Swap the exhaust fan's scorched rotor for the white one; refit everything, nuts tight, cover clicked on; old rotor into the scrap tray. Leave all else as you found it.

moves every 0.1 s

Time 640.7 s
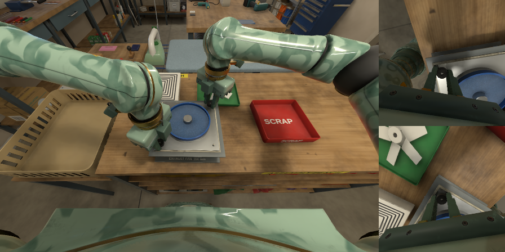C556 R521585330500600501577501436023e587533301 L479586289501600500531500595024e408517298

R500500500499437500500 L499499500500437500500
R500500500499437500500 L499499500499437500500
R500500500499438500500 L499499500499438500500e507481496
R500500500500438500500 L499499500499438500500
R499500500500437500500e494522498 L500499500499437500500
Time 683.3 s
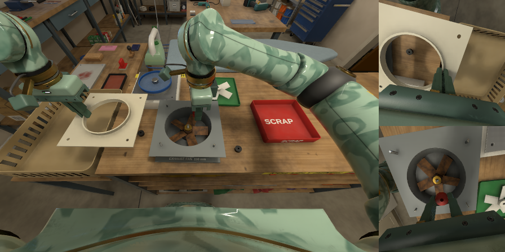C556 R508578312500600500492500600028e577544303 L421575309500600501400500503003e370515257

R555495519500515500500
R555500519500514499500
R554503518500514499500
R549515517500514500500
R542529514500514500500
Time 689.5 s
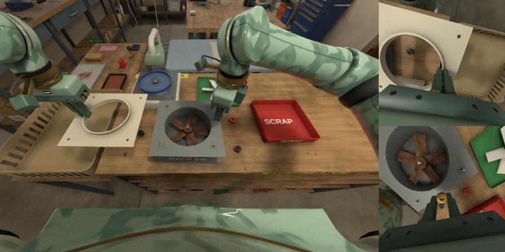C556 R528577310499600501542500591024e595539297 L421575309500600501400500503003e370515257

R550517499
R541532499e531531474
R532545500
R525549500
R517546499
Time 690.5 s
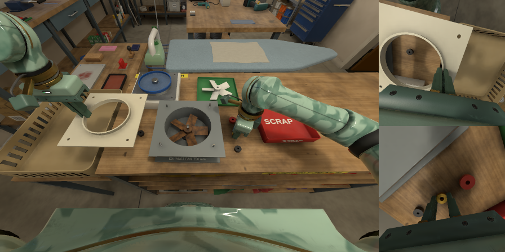C556 R548607310500600500542500591024e612564278 L421575309500600501400500503003e370515257

hold
hold
R500500499500500500519
hold
R500499499
R500497500
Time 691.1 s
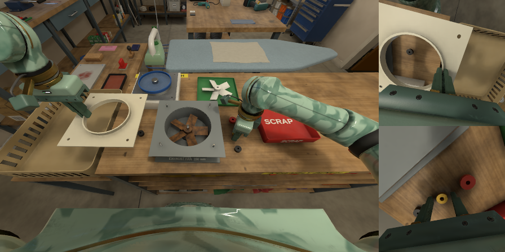C556 R548607310500600500542500591043e612564278 L421575309500600501400500503003e370515257

R500491500
R499483500500500500505
R493467500
R486454499
R477449499
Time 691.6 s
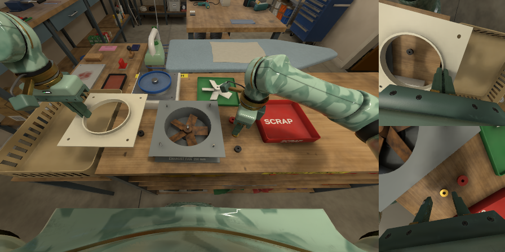C556 R544592310500600500542500591048e611554283 L421575309500600501400500503003e370515257

R470452499
R459463499
R450475499
R443488499e449489527
R441496499e446497522
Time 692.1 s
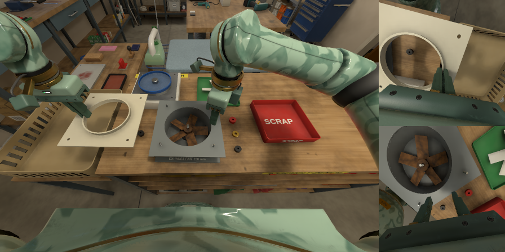C556 R520578310501600500542500591048e592540298 L421575309500600501400500503003e370515257

R442503499e445503517
R446509499
R462517499
R481521499
R494515499
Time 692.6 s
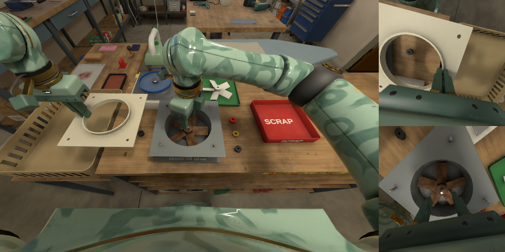C556 R501584309501600499542500591048e571544304 L421575309500600501400500503003e370515257

R499506500
hold
hold
R501509500
R501518500
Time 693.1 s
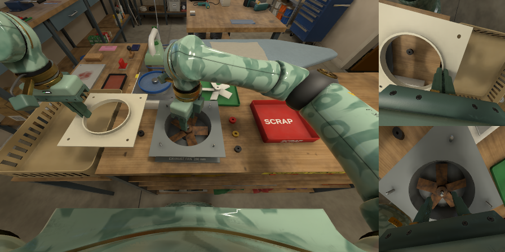C556 R500587310500600500542500591048e570546303 L421575309500600501400500503003e370515257

R501521499
R500518499
R500515499
R500513499
R501508500
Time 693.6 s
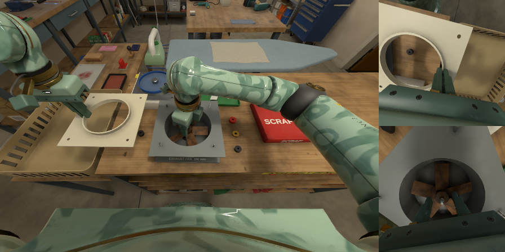C556 R500596309500600500542500591048e571554301 L421575309500600501400500503003e370515257

hold
hold
R500499499501500500460
R500499499501500500460
R500499499500500500460
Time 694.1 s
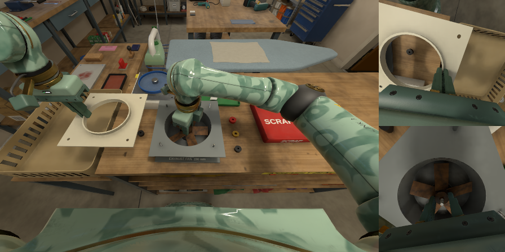C556 R500597310500600500542500591031e571555301 L421575309500600501400500503003e370515257

R500499500500500500490
R500499500500500500490
R500500499500500500490
R500500499
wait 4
R500493500
R500485500
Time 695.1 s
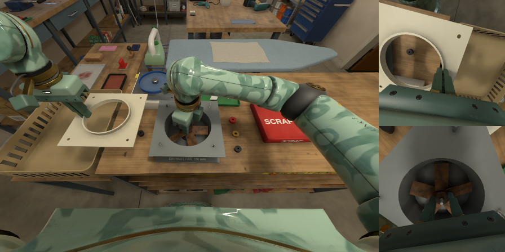C556 R500595310500600500542500591030e571554301 L421575309500600501400500503003e370515257

R500474500
R500466499
R500460499e499470506
R504460500500501500500
R521467503500505500500
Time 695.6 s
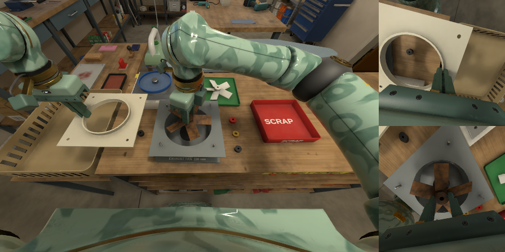C556 R501579309500600500542500591030e571540304 L421575309500600501400500503003e370515257

R540477506500509500500
R554488508499511500500
R558495509499511500500
R559499509500511500500
R559501508500511499500
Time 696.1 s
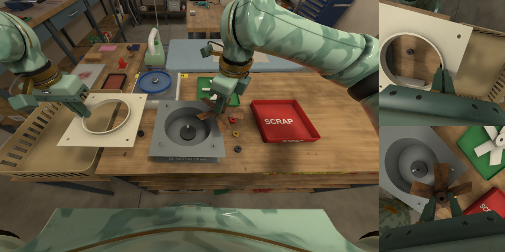C556 R529572314499600501559500580030e595534297 L421575309500600501400500503003e370515257

R559502508500511499500
R559503509499511499500
R559506509499511499500e539510469
R558510509500511499500e535512468
R557513509500511500500
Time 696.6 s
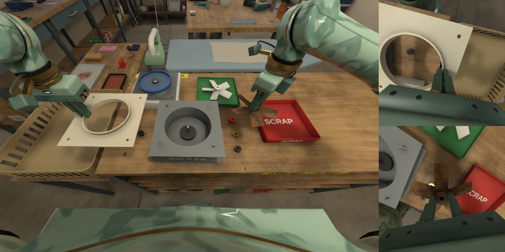C556 R556575318499600500573500569030e616538282 L421575309500600501400500503003e370515257

R557515508500511500500
R557515508500511499500
R556516508500511499500
R555517509500511499500
R552518508501511500500
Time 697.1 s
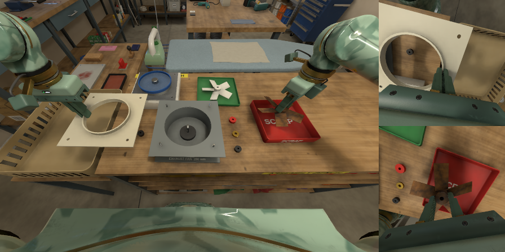C556 R585583323500600499585501553030e628542266 L421575309500600501400500503003e370515257

R542517506501509500500
R528515503501507499500
R513509502
R504503501
R500500500
hold
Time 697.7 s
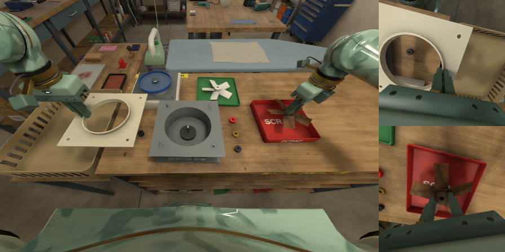C556 R598589325500600501590500544030e631544260 L421575309500600501400500503003e370515257

R500501499
R501510499
R502519499
R502523499
R501521499
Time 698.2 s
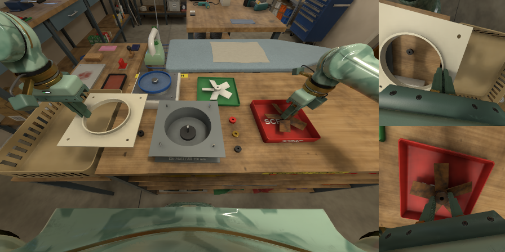C556 R599597324500600500590500544030e631546259 L421575309500600501400500503003e370515257

R500518499
R500514499
R500507500
hold
hold
hold
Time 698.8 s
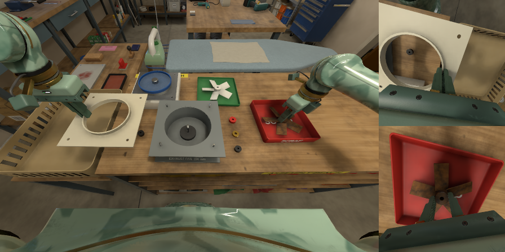C556 R599602324500600500590500544030e631548259 L421575309500600501400500503003e370515257

R500501500500500500517
R500500500
hold
R500497499
R500490499
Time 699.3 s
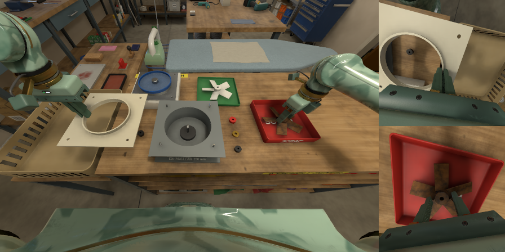C556 R599601324500600500590500544047e631548259 L421575309500600501400500503003e370515257

R498484501
R487480510500501500500
R473480520500502500500
R464485527500503500500
R460490530500503500500
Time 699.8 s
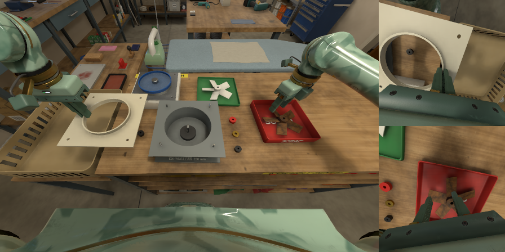C556 R588592333500600500591500541047e626547269 L421575309500600501400500503003e370515257

R459494531500503500500
R458495532500503500500
R458495532500503500500
R458495532501503500500
R458495531501503500500
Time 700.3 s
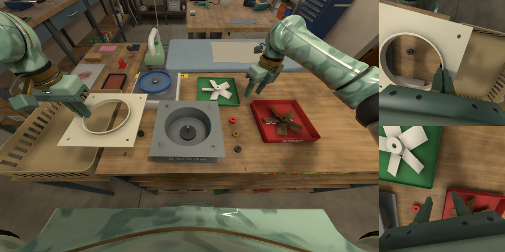C556 R566590350500600500593500536047e607547288 L421575309500600501400500503003e370515257

R458495531501503500500
R459495531501503500500
R459496532501503500500
R459497532501502500500
R461498530501502500500
